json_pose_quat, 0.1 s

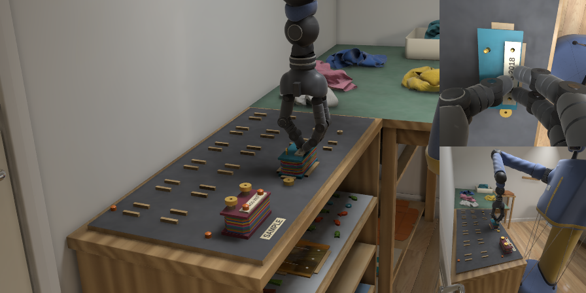R 549 -94 89, -1 0 -100, -98 -21 1, 0, tips 0 -11 177, 15 10 178, -15 9 179. Base. Camera -189 1099 617, 60 -72 -36, -78 -62 -6
{"arm": {"position": [0.549, -0.094, 0.089], "rotation": [0.004, 0.777, -0.629, -0.003], "gripper": 0.000, "thumb": [0.000, -0.011, 0.177], "index": [0.015, 0.010, 0.178], "middle": [-0.015, 0.009, 0.179]}, "base": [0.000, 0.000, 0.000]}

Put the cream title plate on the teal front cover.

{"arm": {"position": [0.549, -0.094, 0.085], "thumb": [0.000, -0.003, 0.174], "index": [0.015, 0.003, 0.175], "middle": [-0.015, 0.003, 0.176]}}
